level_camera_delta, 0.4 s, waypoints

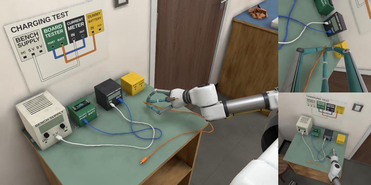R 39 738 823, -72 53 44, 23 -42 88, 7, tips 0 -12 199, 6 4 198, -8 7 200. Camera 1593, -1 64 77, 100 1 0

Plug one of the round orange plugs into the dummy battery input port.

R494509560500527499493t500503499i500500500m503496499
